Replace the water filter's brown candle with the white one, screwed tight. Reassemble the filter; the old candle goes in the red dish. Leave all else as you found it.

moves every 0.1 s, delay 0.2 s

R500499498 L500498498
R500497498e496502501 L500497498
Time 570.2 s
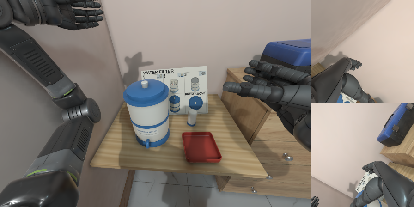C535 R542526303433487573574500567096t515488623i521606624m504606625r487607622l472604602e604593245 L461487359593501538538492408096t515512623i521394624m504394625r487393622l472396602e432562330 E531526

R500492497e487504503 L500492497e500494498
R499486497501500500500e480503503 L499486496501500500500e500489496
R499480497e477499500 L499479495e500483495
R499475497e476493498 L499474496e500478493
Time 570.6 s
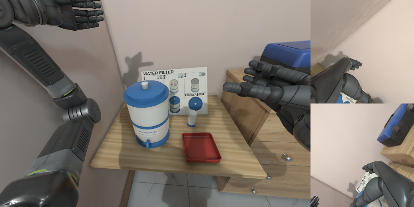C534 R542526305433487573574500567096t515488623i521606624m504606625r487607622l472604602e601597247 L462487360593501538538492408096t515512623i521394624m504394625r487393622l472396602e433563331 E531526

R500470497e476487498 L500470497e500473493
R501468498e477483499 L501468498e500471493
R501470499e480482498 L501469498e500472493
R501473499e483482496 L501472499e500475494
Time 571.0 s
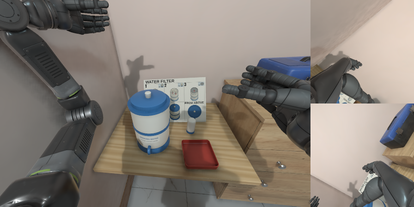C532 R545526309433487573574499567096t515488623i521606624m504606625r487607622l472604602e596602252 L465487365593500537537493407096t515512623i521394624m504394625r487393622l472396602e436563334 E531526

R501475499e485483495 L501475499e500478494
R501477499e487483494 L501476499e500480494
R500476499e487482495 L501475498e500478495
R501476498e488482494 L501476498e500479495
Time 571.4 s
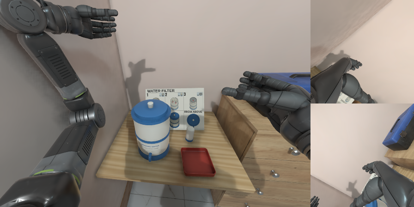C530 R549527314434487574574499567096t515488623i521606624m504606625r487607622l472604602e593606254 L468488370593500537537493407096t515512623i521394624m504394625r487393622l472396602e439564337 E531526

R501475498e488481495 L501475499e501478495
R501476499e488481496 L501475499e501478495
R500476499e488481497 L501476499e500478496
R501476499e488481497 L501476499e500478496
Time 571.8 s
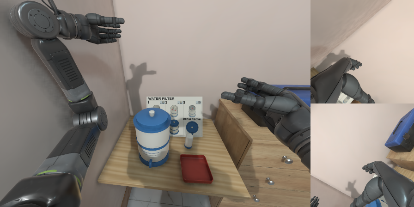C528 R551528319434487574574499567096t515488623i521606624m504606625r487607622l472604602e591610257 L471490375593500537537493407096t515512623i521394624m504394625r487393622l472396602e442567339 E531526

R501476499e489480497 L501476499e501478496
R501477499e488481497 L501476499e501478497
R501476499e488480499 L501476499e501477497
R501476499e487480500 L501476499e501477497
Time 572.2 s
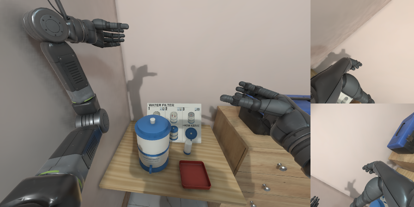C527 R553529321434487574574499567096t515488623i521606624m504606625r487607622l472604602e589611258 L473491377593500537537493407096t515512623i521394624m504394625r487393622l472396602e444567340 E531526

R501477499e487480500 L501476499e501477498
R501478499e487481500 L501477499e501478498
R501478499e486481501 L501477499e502478498
R501479499e484483501 L501479499e502480499
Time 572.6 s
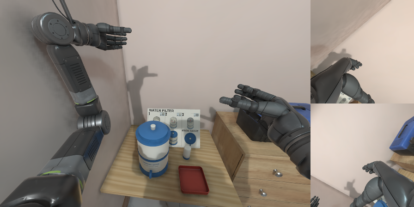C527 R554530323434487574574500567096t515488623i521606624m504606625r487607622l472604602e585613259 L474491380593501537537492407096t515512623i521394624m504394625r487393622l472396602e445568341 E531526

R501484499e483487498 L501483499499500500500e502484499
R501490499e483493499 L501489499e502490499
Re487497501 L501495498e502496500
hold
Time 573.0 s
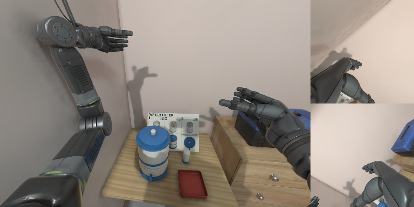C526 R555532324434487574574500567096t515488623i521606624m504606625r487607622l472604602e580616260 L475493381593501537537492407096t515512623i521394624m504394625r487393622l472396602e447569341 E531526

hold
R500498498500500500500
hold
hold
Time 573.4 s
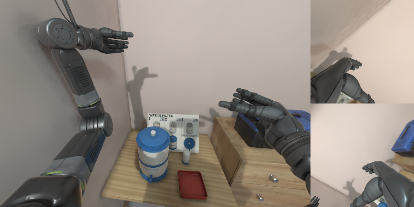C526 R555532324434487574574500567096t515488623i521606624m504606625r487607622l472604602e578617260 L475494381593501537537492407096t515512623i521394624m504394625r487393622l472396602e447570342 E531526

Ri499500500m500496500
Ri497500500m500476497r500484501l500495502
Ri496500500m501450480r500456492l502471507
Ri495500500m502446456r502438465l506442491
Rm502467457r503453448l507442463
Rm501488474r502480458l505468455
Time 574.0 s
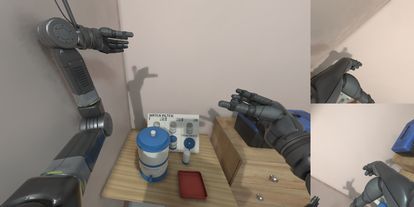C526 R555532324434487574574500567082t515488623i518605624m505566614r487573618l473585608e578616260 L475493381593501537537492407096t515512623i521394624m504394625r487393622l472396602e447569342 E531526

Rr501497481l501493468
Rm500499495l500500490
Rr500500498l501500498
Ri500498501r500501496l500501497
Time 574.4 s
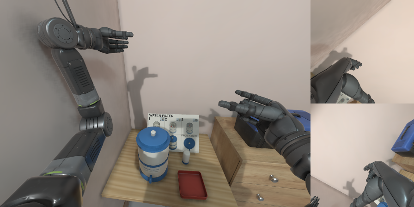C526 R555532324434487574574500567072t515488623i515605624m506544577r490539570l479538562e578616260 L475493381593501537537492407096t515512623i521394624m504394625r487393622l472396602e447569342 E531526

R500500501500500498500t500506502i500488502e506499497 L507502498500498501500
R499503507501500495500t500511501i500483501e517498493 L516509499500495502500
R499508514502500491500t500511501e527497488 L530520499500492503500
R499514519502500488500t500511500i500490500e532497485 L541530498499490504500
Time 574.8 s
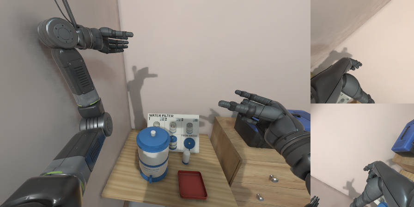C526 R555533325434488574574498567060t515493625i515593626m506544574r490540566l478539560e581616259 L477495381592502539539492408096t515512623i521394624m504394625r487393622l472396602e448571342 E531526

R499518522502500485500t500511500e535494483 L547537494499489505500
R498522524502500482500t500501500e530495484 L548541491499490504500
R499525523502500481500t500511500i501486499m500500498r500500499l501500499e522498485 L545544488500492503500
R499527521502500481500t500502500i500499500m500499500r500500501l501500500e516500487 L543546486499494502500
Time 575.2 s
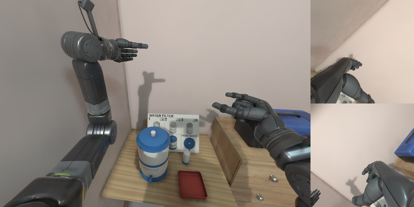C526 R553540334432499574573482566043t515506625i515584626m506544574r490540566l478539559e593615253 L492508380585507551552493415096t515512623i521394624m504394625r487393622l472396602e453581340 E531526

R501528518501500481500t500503500 L540548485498495502500
R503530516501500481500t500501500m500500501r500500501l500500501 L538549484496497501500
R505531514500501481500 L536551484495499501500
R507532512499501481500 L533552484493500501500e509533483
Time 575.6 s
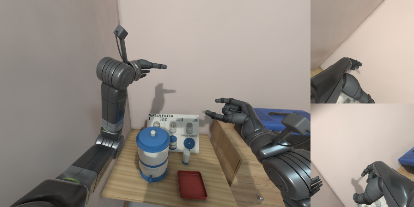C526 R553550341434512574567466566038t515509625i515582626m506543574r490540566l479539559e599614249 L506524377582510557558493419096t515512623i521394624m504394625r487393622l472396602e459594336 E531526

R508531510499501481500 L530553486492501502500e505531482
R510530508498500481500 L528554486491501503500e504529481
R511531507498500481500 L526556487490502504500e504529480
R513530505497500481500 L524556487489502504500e503527480
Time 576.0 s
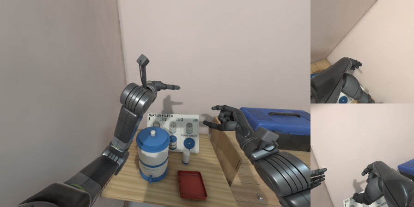C526 R556562346439528574557451566037t515511625i515583626m506544574r490540567l479539560e604613244 L517544372581516556558487420096t515512623i521394624m504394625r487393622l472396602e462607329 E531526

R515530503497501481500 L522557488488503505500e502526479
R516528502497501481500 L521556488487504505500e501524479
R517527500497501481500 L520558488486504506500e500523479
R518526499496501481500 L518558487486504506500e499521479
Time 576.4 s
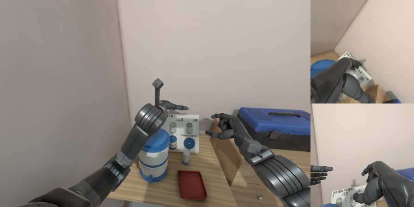C526 R561575349449545573544440567037t515511625i515583626m506544574r490540567l479539560e611609239 L527566367582528550557478420096t515512623i521394624m504394625r487393622l472396602e462617321 E531526

R520525497495501481500 L517559486486504507500e498520479
R521524496495501481500 L515558485485504507500e497518479
R522522494494501482500 L514558483485505507500e496517479
R523520493494501482500 L512558482485505506500e496516479
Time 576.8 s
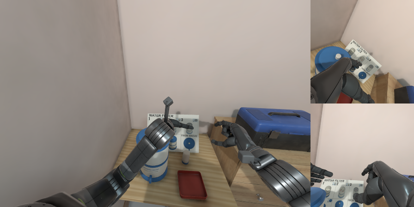C526 R570587349465561571527434570037t515511625i515583626m506544574r490540567l479539560e617604234 L534592362581544538554467423096t515512623i521394624m504394625r487393622l472396602e462624313 E531526

R524518492494501482500 L511559481485505507500e495516479
R524517491493502482500 L509558479485505507500e496514480
R524515489493502482500 L507556477485506507500e496513480
R524514488492501482500 L506556476484506506500e495512480
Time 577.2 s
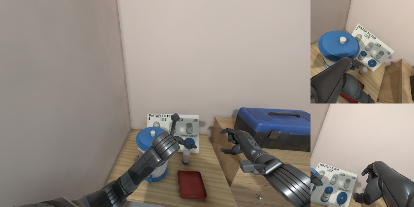C526 R578594346479571567515435574037t515511625i515583626m506544574r490540567l479539560e623597230 L538612356579555525553458426096t515512623i521394624m504394625r487393622l472396602e460630306 E531526

R525513486492501482500 L505556474484506506500e495511480
R525511485492501483500 L503556472484505506500e495510480
R525509484491501483500 L501556470484506506500e494510480
R525507483491501483500 L500554469483506506500e495509481
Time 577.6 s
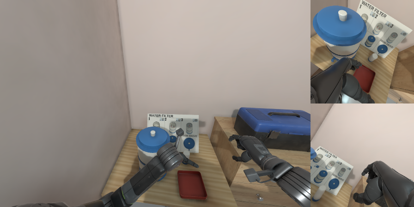C526 R588600342498580560502440580037t515511625i515583626m506544574r490540567l479539560e628591225 L541634346576565507551447432096t515512623i521394624m504394625r487393622l472396602e458635298 E531526

R525506482490502483500 L499552467483506506500e495509480
R524505481490502484500 L497550465483505505500e495508480
R524503479490501484500 L495550462483505505500e493508479
R524502477489501484500 L494549460483505504500e493507479
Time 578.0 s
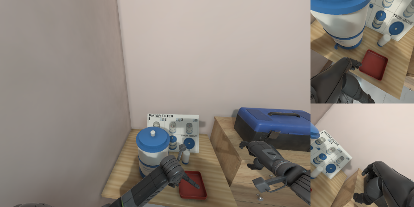C526 R599604336518585550491451587037t515511625i515583626m506544574r490540567l479539560e631584221 L541655334571570487551437441096t515512623i521394624m504394625r487393622l472396602e456638290 E531526

R523501476489501484500 L493547459483505504500e492505483
R522499476488501485500 L492545457482505504500e487502491
R521498475488501485500 L489543456482505504500e487501492
R521497474487501485500 L488542455481504503500e489503487
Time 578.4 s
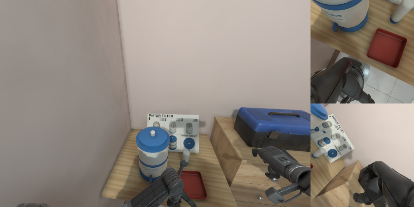C526 R609605327536585538484465592037t515511625i515583626m506544574r490540567l479539560e633577216 L539673318566568467551428453096t515512623i521394624m504394625r487393622l472396602e453640284 E531526

R519496472487501486500 L487540453481504503500
R518495472487501487500 L487537452481503502500
R515494475489501489500 L488530457484503502500
R512495479490501491500 L490522466487502501500
